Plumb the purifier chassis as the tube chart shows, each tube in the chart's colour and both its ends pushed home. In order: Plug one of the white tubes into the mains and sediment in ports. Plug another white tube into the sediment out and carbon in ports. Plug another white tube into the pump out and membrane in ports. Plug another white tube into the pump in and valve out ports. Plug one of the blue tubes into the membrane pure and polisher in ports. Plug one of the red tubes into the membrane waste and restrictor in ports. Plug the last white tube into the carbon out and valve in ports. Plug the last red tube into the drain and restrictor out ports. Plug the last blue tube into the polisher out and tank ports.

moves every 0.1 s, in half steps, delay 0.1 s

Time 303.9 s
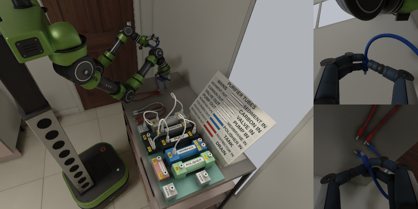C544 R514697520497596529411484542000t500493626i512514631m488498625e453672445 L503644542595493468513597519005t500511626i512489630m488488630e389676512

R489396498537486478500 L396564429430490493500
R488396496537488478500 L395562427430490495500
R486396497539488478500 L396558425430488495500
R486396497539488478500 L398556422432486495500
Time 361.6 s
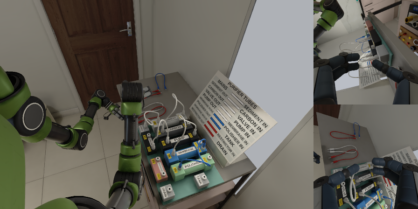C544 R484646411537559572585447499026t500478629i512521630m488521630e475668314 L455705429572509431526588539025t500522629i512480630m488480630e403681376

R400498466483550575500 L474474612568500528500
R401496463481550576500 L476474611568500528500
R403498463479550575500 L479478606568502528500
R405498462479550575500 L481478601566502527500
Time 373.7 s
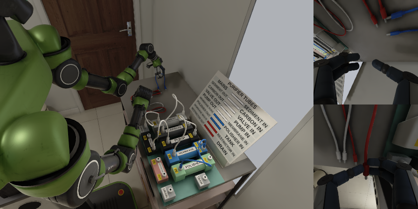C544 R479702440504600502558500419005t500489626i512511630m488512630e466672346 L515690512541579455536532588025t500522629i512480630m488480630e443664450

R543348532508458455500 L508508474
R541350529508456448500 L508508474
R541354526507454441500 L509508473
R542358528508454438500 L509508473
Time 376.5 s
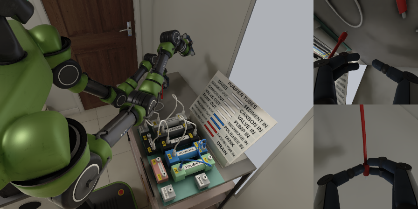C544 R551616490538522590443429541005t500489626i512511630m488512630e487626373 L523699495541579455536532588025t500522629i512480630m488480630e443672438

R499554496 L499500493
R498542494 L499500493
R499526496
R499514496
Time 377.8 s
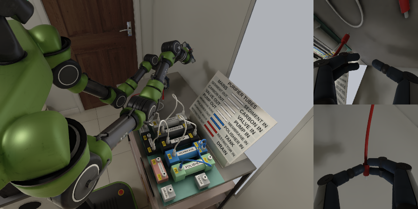C544 R551626490537522590441431541005t500489626i512511630m488512631e487630372 L523699494541579455536532588025t500522629i512480630m488480630e443673437

hold
hold
hold
hold
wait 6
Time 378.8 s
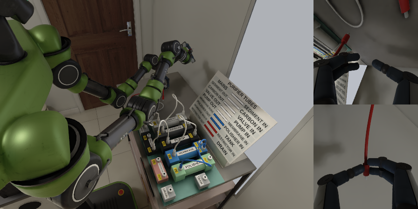C544 R551626490537522590441431541005t500489626i512511630m488512631e487630372 L523699494541579455536532588025t500522629i512480630m488480630e443673437

hold
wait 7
Rt500513492
Rt500510495i500490495m500488494
hold
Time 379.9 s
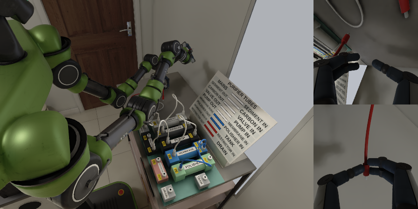C544 R551626490537522590441431541005t500489626i512511630m488512631e487630372 L523699494541579455536532588025t500522629i512480630m488480630e443673437

Rt500510495
L495496504
L488496520
L478496537
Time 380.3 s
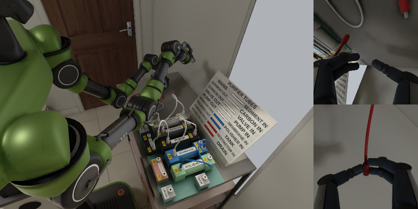C544 R551626490537522590441431541006t500489626i512511630m488512631e487630372 L523699494541579455536532588025t500522629i512480630m488480630e443673437

L471498553
L465498563
L465498565
L465498563
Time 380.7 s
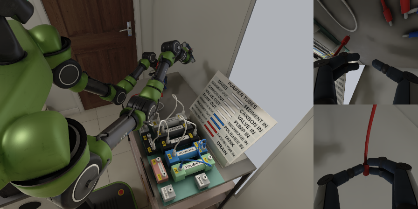C544 R551626490537522590441431541006t500489626i512511630m488512631e487630372 L518699504541579455536532588025t500522629i512480630m488480630e442669443

L471496551
L479496534
L488496520m500499500
hold
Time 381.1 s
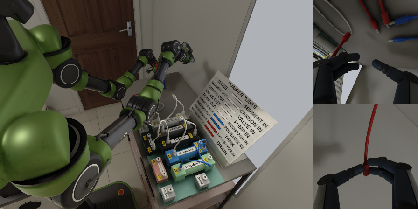C544 R551626490537522590441431541006t500489626i512511630m488512631e487630372 L514699511541579455536532588025t500522629i512479630m488479630e441666447

hold
hold
hold
Li500499501
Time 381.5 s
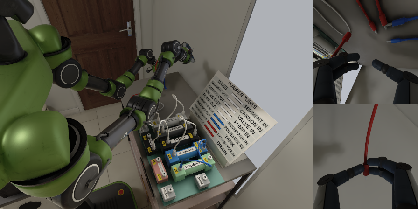C544 R551626490537522590441431541006t500489626i512511630m488512631e487630372 L514699512541579455536532588025t500522629i512479630m488479630e441666448

hold
hold
L515498506
L532498515m500500501
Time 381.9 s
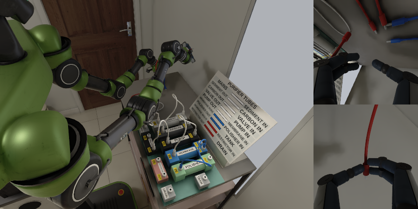C544 R551626490537522590441431541006t500489626i512511630m488512631e487630372 L514699512541579455536532588026t500522629i512479631m488479630e442666448

L552496525
L565498531
L571496533
L571496533m500500499
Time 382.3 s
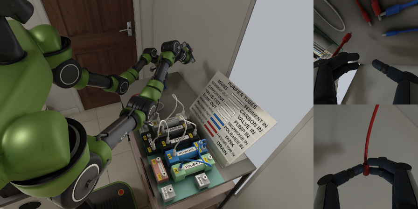C544 R551626490537522590441431541006t500489626i512511630m488512631e487630372 L523699517540579454536532588026t500522629i512479631m488479631e448657454

L561496526503498500500i500500499
L545496518
L527496509
hold
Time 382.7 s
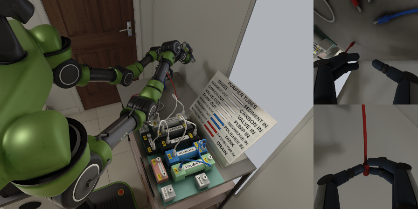C544 R551626490537522590441431541006t500489626i512511630m488512631e487630372 L532699521540580455535532588026t500522629i512479630m488479630e454647458

L506496501
hold
hold
hold
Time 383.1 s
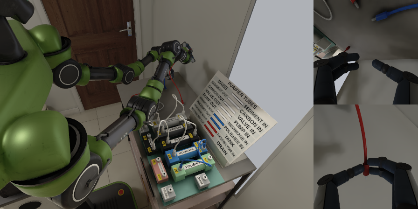C544 R551626490537522590440431541006t500489626i512511630m488512631e487630372 L533699521541580455535531588026t500522629i512479630m488479630e454646459

hold
hold
hold
L496494495
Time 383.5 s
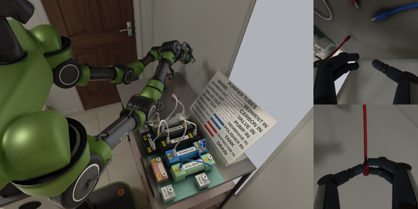C544 R551626490537522590441431541006t500489626i512511630m488512631e487630372 L533699521541580456535531588026t500522629i512479630m488479630e454646459

hold
hold
hold
L498498494
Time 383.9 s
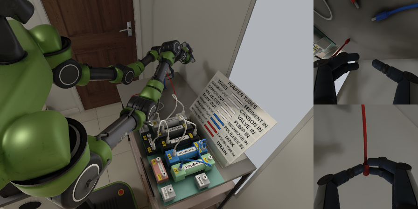C544 R551626490537522590441431541006t500489626i512511630m488512631e487630372 L533699521541580456535531588026t500522629i512479630m488479630e454646459

hold
hold
L491510485498500497500
L483528472495500496500
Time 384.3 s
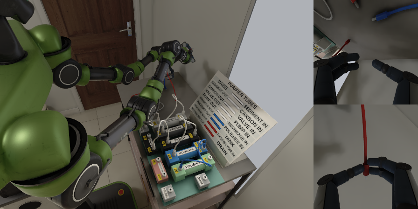C544 R551626490537522590441431541006t500489626i512511630m488512631e487630372 L533699521541580456535531588026t500522629i512479630m488479630e454647458

L474550457489500493500
L469564443486498488500
L471568427482498484500
L478562413478498482500
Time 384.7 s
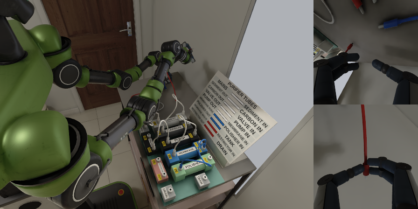C544 R551626490537522590441431541006t500489626i512511630m488512631e487630372 L529708513545574451536535586026t500522629i512479630m488479630e449657453

L494544401477498480500
L508530393478498482500
L522518392482498484500
L530514395485498487500
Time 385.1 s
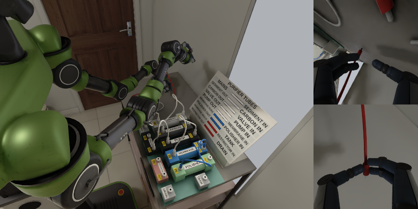C544 R551626490537522590441431541006t500489626i512511630m488512631e487630372 L529714498553563443539541582026t500522629i512479630m488479630e444668443

L540516418
L545518444
L545518470
L537514486
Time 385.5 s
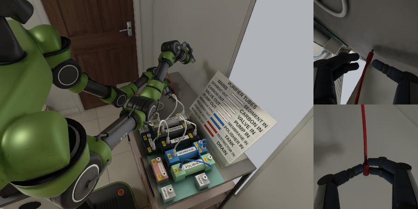C544 R551626490537522590441431541006t500489626i512511630m488512631e487630372 L536717487555559441540543581026t500522629i512479630m488479630e444671438

L525508493
L512504496
R498496494 L505500496
hold
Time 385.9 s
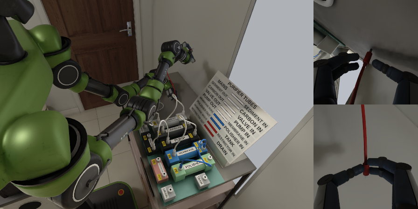C544 R551626490537522590440431541006t500489626i512511630m488512631e487630372 L539719487555559441540544581026t500522629i512479630m488479630e446670439

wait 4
L500498497
hold
hold
L499498498
hold
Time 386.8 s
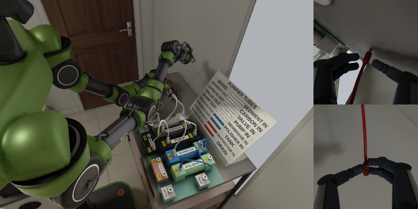C544 R551626490537522590441431541006t500489626i512511630m488512631e487630372 L540719487555559441540543581026t500522629i512479630m488479630e447670439

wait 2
L499498496t500496500i500504500m500504500
L501498494t500495500m500505500
Lt500495500i500505500
L502498496t500495500i500505500m500505500
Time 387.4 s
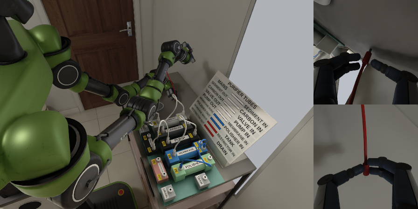C544 R551626490537522590441431541006t500489626i512511630m488512631e487630372 L540719487555559441540543581017t500517629i512482630m488483630e447670439

Lt500495500i500505500m500505500
Lt500495500i500505500m500505500
Lt500495500i500505500m500505500
Lt500500501i500500501m500505500
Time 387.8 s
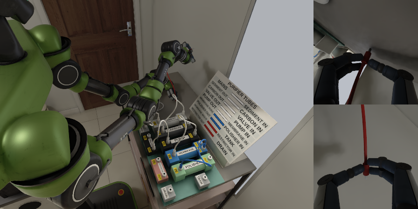C544 R551626490537522590441431541006t500489626i512511630m488512631e487630372 L540719487555559441540544581007t500512630i512487631m488488630e447669439

Lt500501500i500499500m500505500
Lm500505500
Lt500498499i500501499m500499500
Lt500492496i500506497m500503498
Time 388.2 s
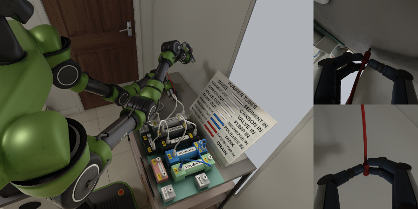C544 R551626490537522590441431541006t500489626i512511630m488512631e487630372 L540719487555559441540543581006t500513630i512486631m488493631e447669439

Lt500487492i500510495m500507495
Lt500485489i500513493m500510493
Lt500487491i500514493m500507496
Lt500487491m500505497
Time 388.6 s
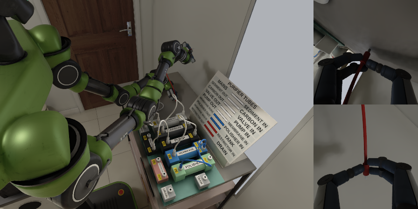C544 R551626490537522590441431541006t500489626i512511630m488512631e487630372 L540719487555559441540543581000t500508627i512486631m488499626e447669439

hold
R498498494t500512492i500488493m500486491 L498494497t500486489i500518490m500506496
R500498480505502506500t500514491i500487492m500485491 L498480497t500481484i500522486m500511493
R499500460508504514500 L499458496t500480483i500523486
